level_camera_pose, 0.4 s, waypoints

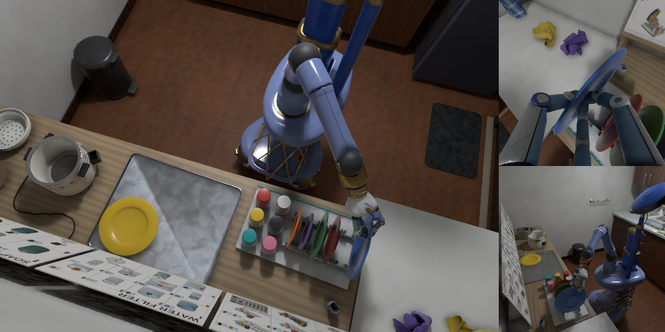R 370 1057 168, 34 65 -68, -89 45 -2, 0, tips 0 -9 142, 5 5 141, -4 4 141. Base. Camera 1282, 1 94 34, 100 -1 0
R593764292534565432411545498000t500500500i500500500m500500500 B500500500

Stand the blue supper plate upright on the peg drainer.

R593767292534565432411545498026t500522484i475483475m526483475
